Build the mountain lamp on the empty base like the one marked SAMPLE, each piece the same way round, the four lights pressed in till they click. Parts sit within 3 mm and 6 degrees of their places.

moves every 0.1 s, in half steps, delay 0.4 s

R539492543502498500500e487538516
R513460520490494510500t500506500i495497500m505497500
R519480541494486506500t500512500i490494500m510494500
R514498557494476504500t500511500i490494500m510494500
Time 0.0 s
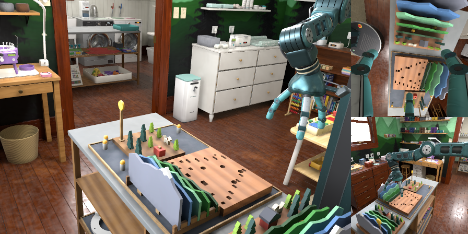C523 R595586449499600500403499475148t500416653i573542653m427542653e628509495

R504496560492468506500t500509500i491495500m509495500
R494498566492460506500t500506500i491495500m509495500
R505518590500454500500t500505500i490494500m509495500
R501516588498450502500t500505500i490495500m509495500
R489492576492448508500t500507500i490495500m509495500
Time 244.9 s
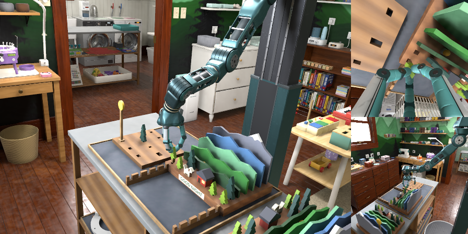C523 R506637500512598483557480421003t500496647i511506652m489506651e552559542

R498506498506500504500t500499501i468489476m531490477
R500510498i469490477m531490478
R500512500t500498501i470490478m530491479
R500510500i470490479m530491479
R500510502i470490478m530491478
R500510500t500502499i469490477m531490477
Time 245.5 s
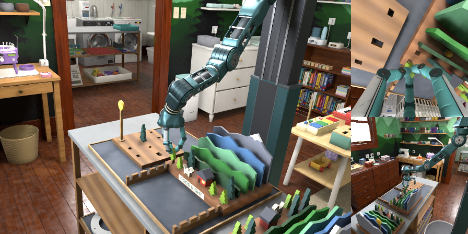C523 R506638499510599487558484420004t500495648i511506652m489506651e552557540

R498510500i469489477m531490478
R498510500t500503498i468489476m531490477
R500508500t500503498i468489475m532489476
Rt500504498i467488475m532489475
R500500500i466488474m533488474
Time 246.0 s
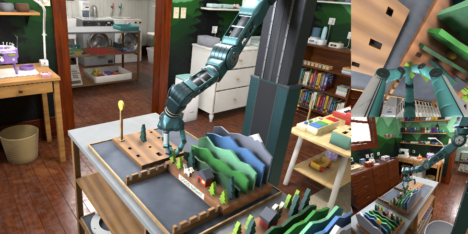C523 R506641499510599487558484420005t500493649i511506651m489506651e550555538

Rt500504498i466488474m533488474
Ri466488474m533488474
Ri466488474m533489474
Ri466488474m533489474
Ri466488474m533489474
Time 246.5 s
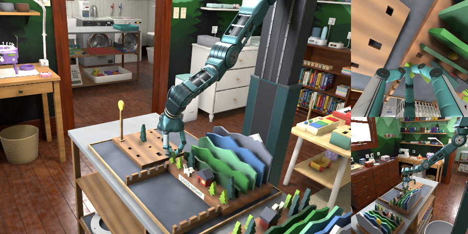C523 R506642499510599487558484420004t500494648i511506651m490506651e550554538

Rt500502499i482493489m518493489
Rt500499500i499500500m501500500
Ri501500500m499500500
Rt500498500i501500500m499500500
Rt500498500i501500499m499501499
Rt500497500i501501499m499501499
Rt500491502i505503500m495503500
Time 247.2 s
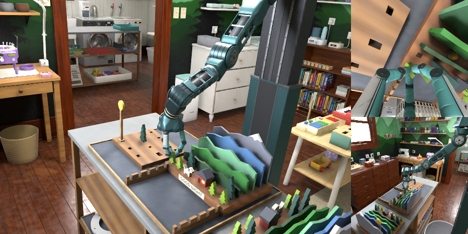C523 R506642499510599487558484420007t500493648i513507652m488507652e550554538

Rt500490503i506504501m493504501
Rt500491503i504502501m495503501
Rt500495502m498501501
R500494500t500497501
R500484500t500498501
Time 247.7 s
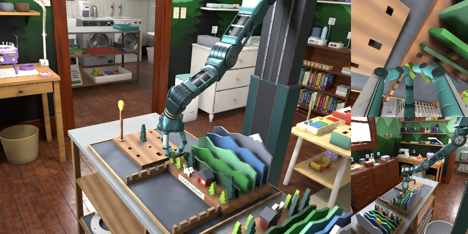C523 R506642499510599487558484420017t500486649i516509651m484509651e550554538

R500480502
R500478502
R496478506
R488480512502500500500
R477482523504500500500
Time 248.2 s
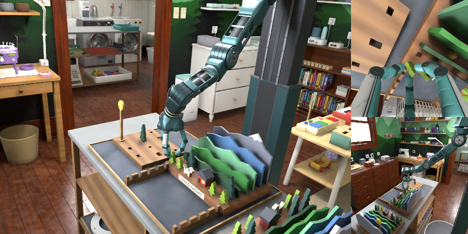C523 R506640499510599487558484420027t500479652i519511652m481511652e551556539

R469484537506500500500
R460484553506502502500
R450484566506502504500
R445486578506500504500
R441486584508500506500
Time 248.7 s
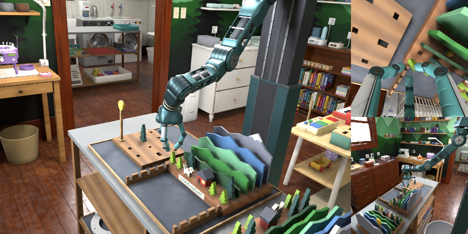C523 R502634503509599489558486420027t500478653i519511652m481511652e550558542

R441486588508500506500
R443486586508500506500
R447490580506498506500
R453492572506498506500
R464498561
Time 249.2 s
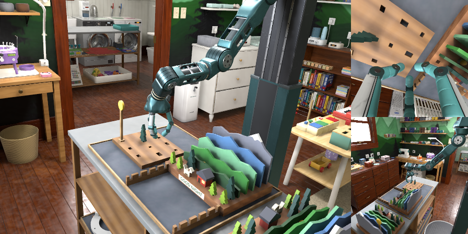C523 R488630523505600495557493418027t500478653i519511652m481511652e546561552

R472504547504498504500
R481512535
R489518524
R494516512500500502500
R498508504
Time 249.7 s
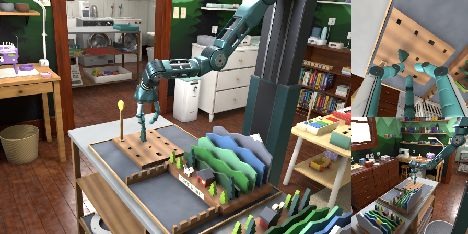C523 R476629543502600499558498419027t500478653i519511652m481511652e543562560

hold
hold
R502510500
R500520500500502500500
R500524498
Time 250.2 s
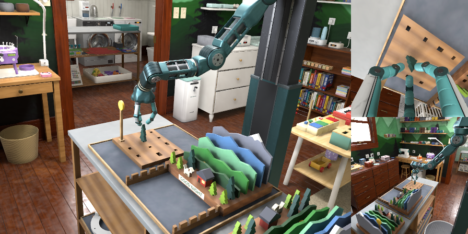C523 R473632547500600500559500419027t500478653i519511652m481511652e542562561

R498524498
R500522500
R500514500
R500508500
R500504500
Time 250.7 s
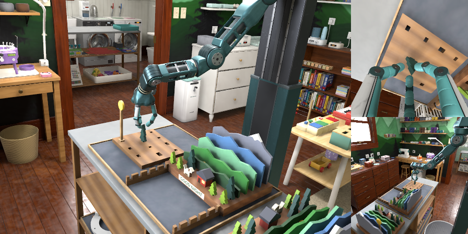C523 R473636547500600500558500419027t500478653i519511652m481511652e541560560

R500502500
hold
hold
Rt500503500i498499500m502499500
Rt500505500i493496500m507496500
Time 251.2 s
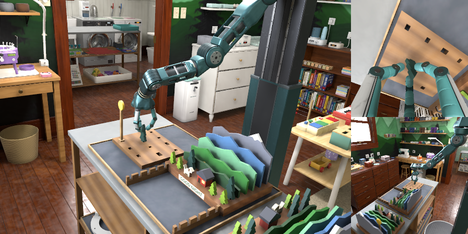C523 R473639547500600500558500419027t500478653i519511652m481511652e540559560

Rt500505500i492495500m506497500
Rt500505500i496498500
Rt500505500i496498500m504498500
Rt500503498i495497497m505497497
Rt500511494i483490490m517490490
Rt500518488i474485480m526485480
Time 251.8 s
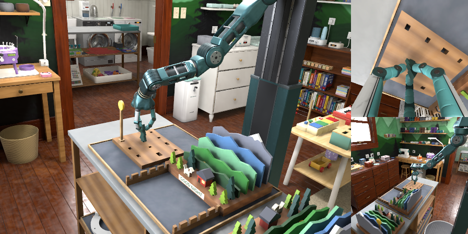C523 R473639547500600500558500419015t500484653i513507653m486508653e540559560

Rt500519487i470483476m530483476
Rt500518488i468482472m532482472
Rt500518488i466481470m534481470
Ri464480466m536480467
Ri464480466
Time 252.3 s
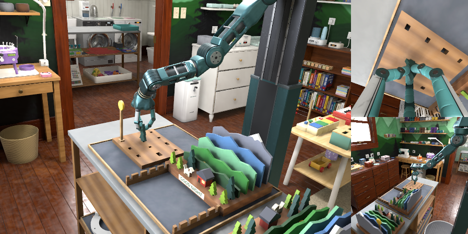C523 R473639547500600500558500419005t500493648i511506651m489507651e540559560

Ri464480466
Rt500514491i464480467m536480467
R500498500t500513491i464481467m536481467
R500488500i464481466m536481467
R500476500t500513492i464481467m536481468
R504468496i464481467m536481468
R508466488502502500500t500512492i464482467m536482467
R523472471i464482467m536482468
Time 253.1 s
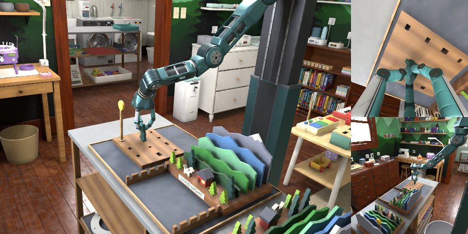C523 R473638547500600500558500419002t500497646i511506651m489506651e540560560

R536478451502502498500t500511493i464482468m536483469
R554484436i464483468m536483469
R567488424i464483468m536483468
R575490419i464483469m536483469
R577490417t500510494i464484469m536484469
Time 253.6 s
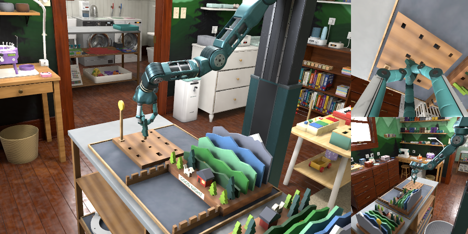C523 R478630541500600501557501418002t500497646i511506651m489506651e545562558

R579490417i464484468m536484469
R577492419i464484468m536484469
R570494428t500509494i464484468m536484469
R562498438498498500500t500509495i464484469m536484469
R550504452t500508495i464484469m536484469
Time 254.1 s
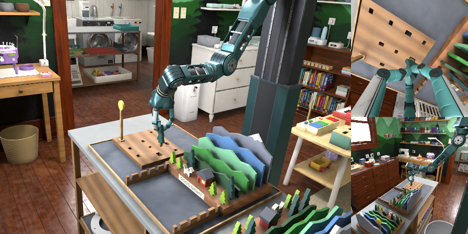C523 R495628522500600502557501418003t500496646i511506651m489506651e553565551

R539512465498498500500i464484468m536484469
R523518479i464485469m536485469
R510522492498498498500t500508496i464485469m536485469
R504516498i463485468m537485468
Ri463484468m537485468
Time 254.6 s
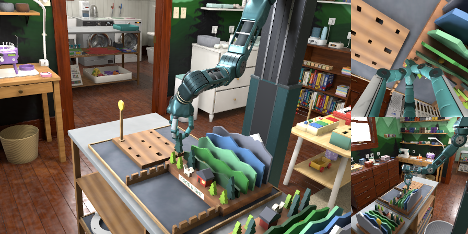C523 R513628504499600501558501419003t500496647i511506651m489506651e562564543

Rt500507496i465486470m535486470
Rt500506497i465486471m535486472
Ri466487471m534487472
R498502502t500505498i465487472m535487472
R498504502500502498500i466487472m534487473
R498508500t500504498i466487472m534487473
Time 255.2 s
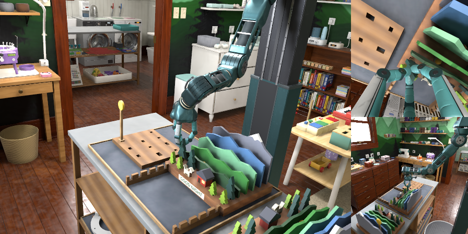C523 R515631503500600500559500419003t500496647i511506651m489506651e562564543

R498510500i466487473m534488473
R500512500i466488473m534488473
R500510500t500503499i466488473m534488474
R502510500i466488473m534488473
R500510500i466488473m534488473
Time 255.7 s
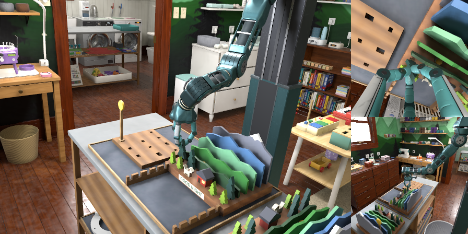C523 R514633503501600500558499419003t500495647i511506651m489506651e561564542

R500512500i466488473m534488473
R500510500t500503499i466488473m534488473
R500506500t500502499i466488473m534488473
R500504500i466488473m534488473
Ri466488472m534488473
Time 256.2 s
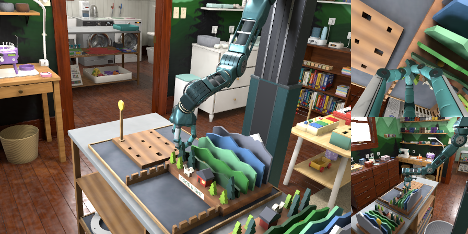C523 R514636503501600500558499419003t500495647i511506651m489506651e561563542

Rt500503499i465488472m535488473
R498500500t500504499i464487471m535488472
Ri464488471m535488471
R500502500i464488471m536488471
Ri464488470m536488471
Rt500503498i464488470m536488471
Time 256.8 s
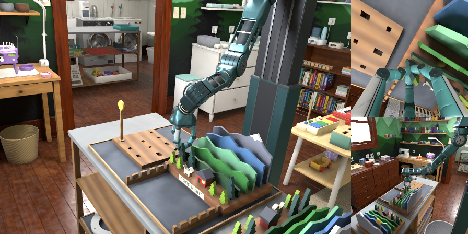C523 R514636503501600500558499419004t500495648i511506651m489506651e561563541

Rt500502499i480492488m520492488
Rt500500501i499500500m501500500
Rt500499500i501500500m499500500
R500502500t500498500i501500500m499501500
Rt500498499i501500499m499501499
Rt500497500i501501499m499501499
Rt500488502i508504500m492504500
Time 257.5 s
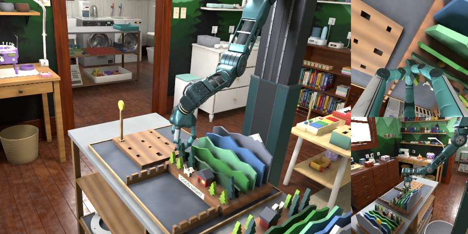C523 R514636503501600500558499419006t500494648i512507652m488507652e561563541

Rt500486504i510506501m490506501
Rt500488503i507504501m493504501
Rt500493502m498501501
R500492500
R500478500t500498501
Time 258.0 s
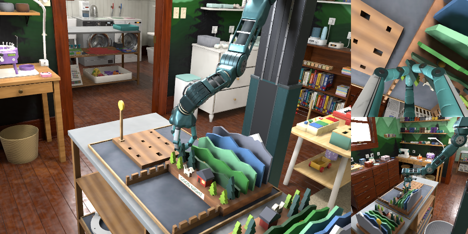C523 R514636503501600500558499419019t500486649i517510651m483510651e561563541

R498470502502504500500
R492470504502510500500
R486472504502518500500
R480474505500526500500
R472478509500536502500
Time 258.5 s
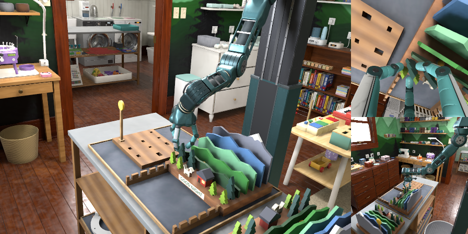C523 R514633503501600500558500418033t500476652i522512652m479512652e561563542

R464480513502544504500
R459482515502552504500
R455486516500556504500
R455488520498558506500
R455488522496558506500
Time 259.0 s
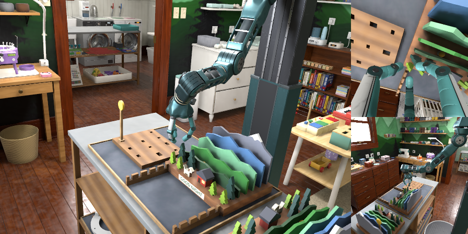C523 R509626505499600501536501407033t500475652i522512652m479512652e554558539

R459488523496558506500
R461486523496558506500
R463486525496558506500
R465484525496558506500
R465484525496558506500
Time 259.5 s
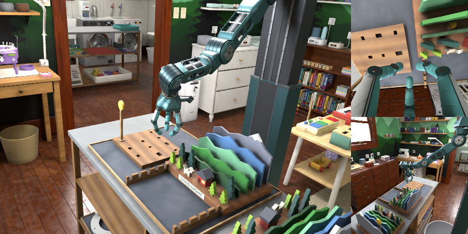C523 R497623510495600500484500401033t500475652i522512652m479512652e541547537

R465482525496558506500
R467482525496558506500
R469482525496558506500
R467480525494558506500
R467478525494558504500
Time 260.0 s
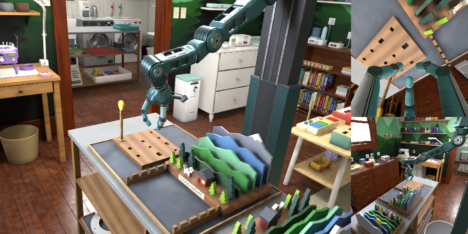C523 R487619516489599501435494424033t500475652i522512652m479512652e531538540

R467480527496560504500
R465480525496558506500
R467480525496558506500
R467478525496558504500
R467480523496558504500
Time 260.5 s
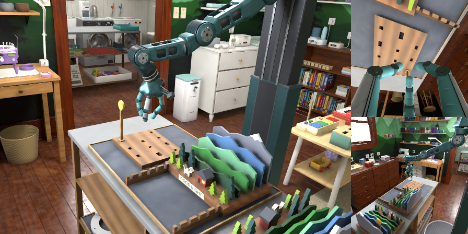C523 R479614523486599503407488465033t500475652i522512652m479512652e525535546

R465480523494560506500
R465480523494558506500
R465482523496558506500
R465482523496558506500
R465484523496558506500
